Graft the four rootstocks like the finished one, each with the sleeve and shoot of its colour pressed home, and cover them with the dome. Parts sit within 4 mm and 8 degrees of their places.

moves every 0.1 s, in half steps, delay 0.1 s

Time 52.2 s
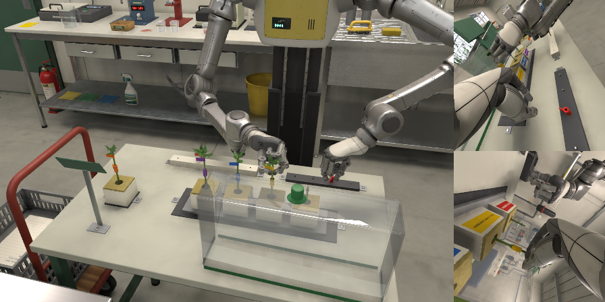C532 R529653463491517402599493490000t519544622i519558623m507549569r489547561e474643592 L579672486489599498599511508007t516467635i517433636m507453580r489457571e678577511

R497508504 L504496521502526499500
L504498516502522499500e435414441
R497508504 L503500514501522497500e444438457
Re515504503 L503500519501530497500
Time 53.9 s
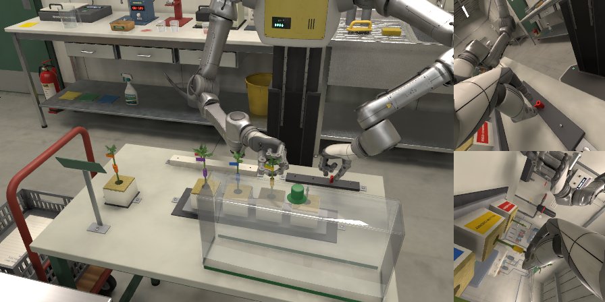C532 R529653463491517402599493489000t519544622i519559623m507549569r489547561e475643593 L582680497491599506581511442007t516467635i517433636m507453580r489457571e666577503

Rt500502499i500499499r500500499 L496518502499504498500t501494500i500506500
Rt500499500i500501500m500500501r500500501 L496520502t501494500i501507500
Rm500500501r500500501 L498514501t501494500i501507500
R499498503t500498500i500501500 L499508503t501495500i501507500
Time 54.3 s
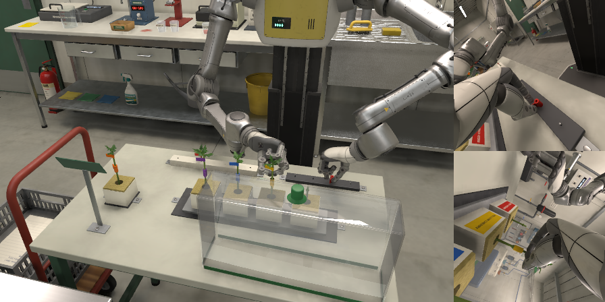C532 R529653463491517402599493489000t519544622i519560623m507549569r489547561e475643593 L581683497492599506580510441000t517461635i517439636m507453580r489457571e664580503

R500496504t500498500i500501500 Lt501495500
R500496513t499496500i499504500 Lt500498499i500504499
R501496529t499492500i499507500m500499504r500499503 Lt501494498i501508498m500500499r500500499
R504494552t499491500i499509500m500498507r500498506 Lt501490496i502513496m500500496r500500497
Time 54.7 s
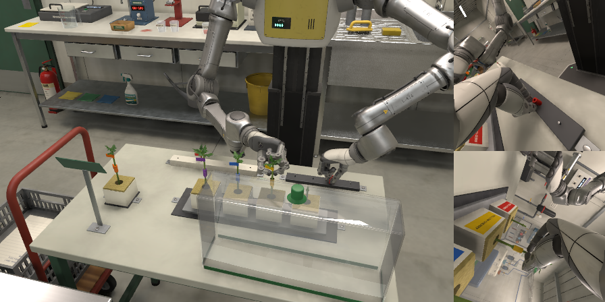C532 R529653464491517402599493489000t518541622i519563623m507549569r489547561e473643595 L581684496492599506580510441000t517458635i518442636m507453580r489457571e664580503

R505488574t499493500i499505501m499499508r500497507 Lt501488495i502513495
R487488592m499500506r500499505 Lt501488496m500500497r500500497
R468490603m500500502r500499504 L499496503t501487496i502511496m500500497r500500497
R446494600m500500502 L499486503t501488496m500500497r500500497
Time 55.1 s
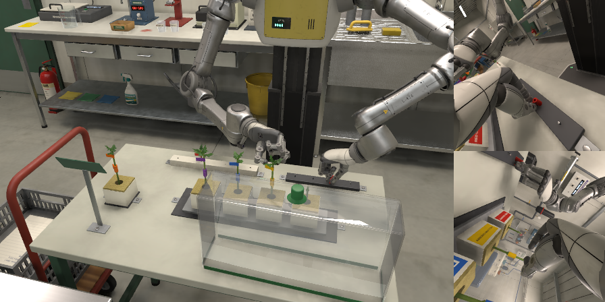C532 R528652480491517402599493489009t517533622i518570624m507547578r489544569e463641608 L581684497492599506580510441000t517458634i518444636m507453576r489457567e664580503

R430496595498500501500m500500502 L498472501t501488496m500500497r500500497
R421498591496500502500 L497452499500492500500t501489496m500500497r500499497
R420498589 L495436494500480500500t501489496m500500497r500499497
R420498589 L484426479500470500500t501489496m500500497e515442494
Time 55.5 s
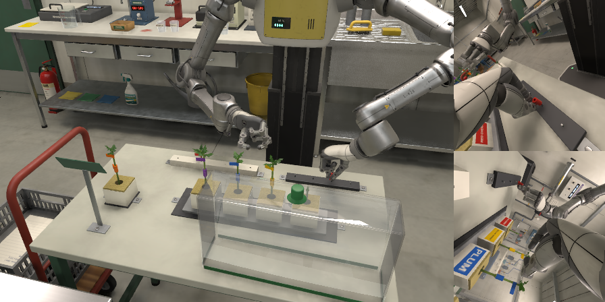C532 R514651499491517402599494490009t517532622i518569624m507547580r489543571e462640632 L581677496492599506582510444000t517458634i518444636m507453572r489456563e667574503

R420500589 L472426460500466500500t501489496m500500497r500499498e503440489
R417502588496502502500 L460432440500462500500t501488496m500499498e487452484
R417500588 L452440426500462500500t501488496m500499498r500499499e476458481
R418502590 L449446419500462500500t501488496m500499499r500498499e468462478
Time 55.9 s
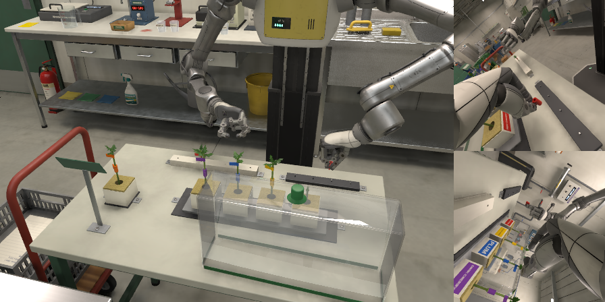C532 R498651517491516402599494490009t517532622i518569624m507547580r489543571e465636655 L575663487491600504593510466000t517458634i518444636m507452568r489455561e666563500

R420504589 L447448419500462500500t501489496e460460476
R422518588496502502500 L446452422498462501500t501489496e452452473
R427536581 L449456423498462501500t501488496e445448472
R443568564 L449466419498464501500t501488496e433452472
